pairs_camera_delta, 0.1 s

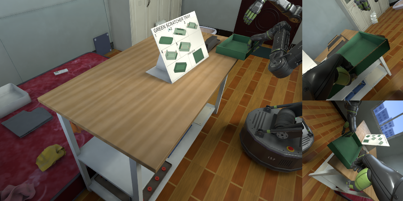R 737 -591 1486, -24 64 73, -56 52 -65, 36, tips 15 21 124, 21 72 125, 4 72 125, -12 73 122, -27 74 109. L 685 -346 1342, -10 70 70, 68 56 -47, 0, tips 15 -39 124, 21 -51 126, 4 -50 125, -13 -47 122, -28 -48 109. Base. Camera 1384, 0 -78 -63

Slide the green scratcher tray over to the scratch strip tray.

R: position x=+1 y=+0 z=+1 grip=+1 thumb thumb_x=+0 thumb_y=-1 thumb_z=+0 index index_x=+0 index_y=+0 index_z=+0 middle middle_x=+0 middle_y=+0 middle_z=+0 ring ring_x=+0 ring_y=+1 ring_z=+0 little little_x=+0 little_y=+0 little_z=+0 | L: position x=-1 y=-1 z=+1 rotation rx=+0.0 ry=-0.2 rz=-0.1 thumb thumb_x=+1 thumb_y=-34 thumb_z=-18 index index_x=-4 index_y=+30 index_z=-18 middle middle_x=+1 middle_y=+4 middle_z=-2 ring ring_x=+2 ring_y=+7 ring_z=-4 little little_x=+0 little_y=+0 little_z=+0 | base forward=+0 left=+0 turn_left=+0.0
